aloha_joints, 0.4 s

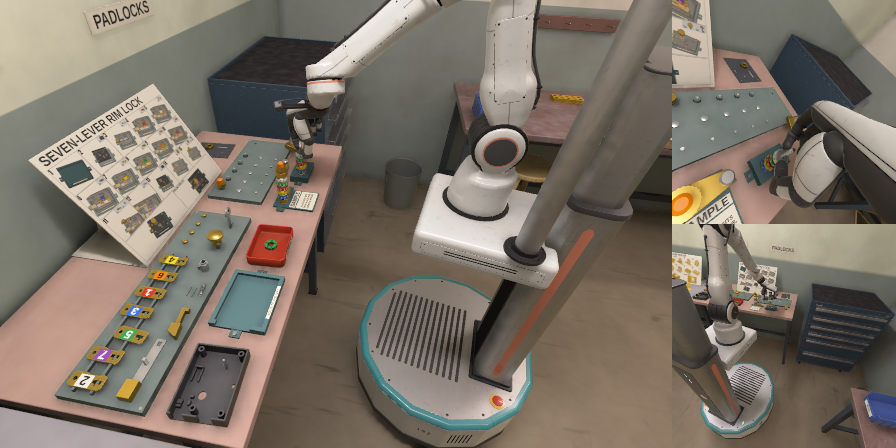R joints -10 7 125 -66 44 86, 575 -8 905, 0 0 -100, 70 -71 0, 13, tips 24 41 154, 25 87 156, 9 64 91, -14 60 81, -32 58 73. Torso joints 476. Base. Camera 148 850 1443, 26 -72 -65, -93 -36 3
[-0.177, 0.121, 2.187, -1.145, 0.769, 1.494, 0.09, 0.024, 0.041, 0.154, 0.025, 0.087, 0.156, 0.009, 0.064, 0.091, -0.014, 0.060, 0.081, -0.032, 0.058, 0.073, 0.476, 0.000, 0.000, 0.000]

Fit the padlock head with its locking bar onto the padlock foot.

[-0.177, 0.121, 2.187, -1.146, 0.768, 1.495, 0.17, 0.024, 0.036, 0.155, 0.024, 0.097, 0.156, 0.009, 0.062, 0.104, -0.014, 0.060, 0.088, -0.031, 0.056, 0.081, 0.476, 0.000, 0.000, 0.000]
